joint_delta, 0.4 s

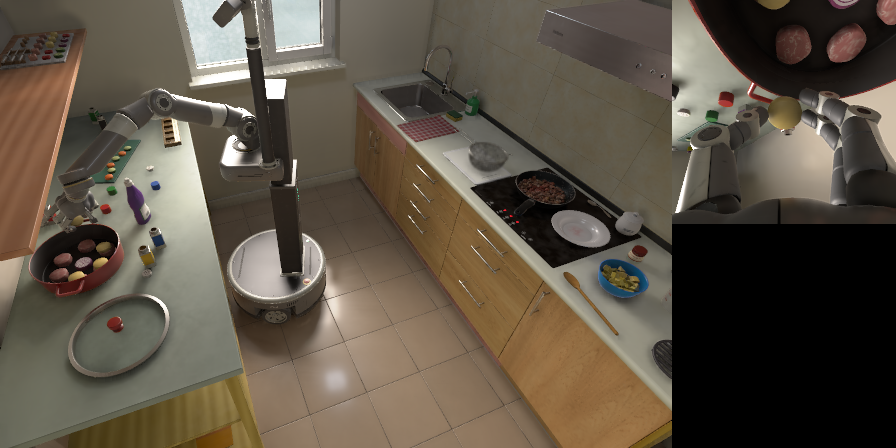R joints -37 53 29 61 -87 90 -2, 636 474 138, 50 -28 -82, 62 78 11, 44, tips 0 -33 176, 30 28 177, 0 34 178, -30 101 173. Torso joints 801. Base. Camera -294 1589 1122, -3 -73 -68, -100 4 0

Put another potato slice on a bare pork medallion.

R397625431243471669318485t500504499i500500500m500494499r500500500 B500500500
